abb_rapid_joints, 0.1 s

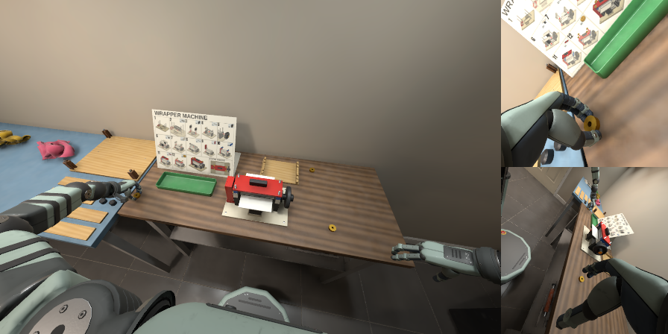R joints 117 105 81 117 84 -30 -136, 299 -392 189, 0 0 -100, 42 91 0, 79, tips 13 -7 104, 20 85 106, 5 85 105, -9 34 55. L joints 84 81 59 65 17 -14 -86, 445 614 15, -1 0 -100, -100 -10 1, 23, tips 13 -19 105, 20 -54 106, 5 -55 106, -8 -34 55. Torso joints 815. Base. Camera 129 15 686, 65 12 -75, 18 -98 0
T_ROB_R: MoveAbsJ [116.6,105.3,81.2,116.5,83.9,-30.2,-136.4], vmax, fine, tool0;
T_ROB_R: g_MoveTo 79.2;
T_ROB_R: Set_thumb [12.9,-6.7,104.2];
T_ROB_R: Set_index [20.2,85.0,105.6];
T_ROB_R: Set_middle [5.1,85.2,105.2];
T_ROB_R: Set_ring [-8.5,33.9,55.1];
T_ROB_L: MoveAbsJ [83.7,80.6,58.5,64.5,16.8,-14.5,-85.8], vmax, fine, tool0;
T_ROB_L: g_MoveTo 23.0;
T_ROB_L: Set_thumb [12.8,-18.8,104.7];
T_ROB_L: Set_index [19.8,-54.2,105.7];
T_ROB_L: Set_middle [5.3,-54.5,105.6];
T_ROB_L: Set_ring [-8.2,-34.1,55.1];
Set_torso [815.3];
Set_base [0.0,0.0,0.0];

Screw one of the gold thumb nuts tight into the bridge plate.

T_ROB_R: g_MoveTo 79.3;
T_ROB_R: Set_thumb [13.0,-7.1,104.4];
T_ROB_R: Set_index [20.4,84.3,105.3];
T_ROB_R: Set_middle [5.2,85.4,105.2];
T_ROB_R: Set_ring [-8.5,34.0,55.0];
T_ROB_L: g_MoveTo 5.9;
T_ROB_L: Set_thumb [14.4,-36.1,100.1];
T_ROB_L: Set_index [18.8,-49.4,103.1];
T_ROB_L: Set_middle [5.3,-49.0,102.5];
T_ROB_L: Set_ring [-8.2,-34.1,53.1];
Set_base [0.1,-0.2,0.0];
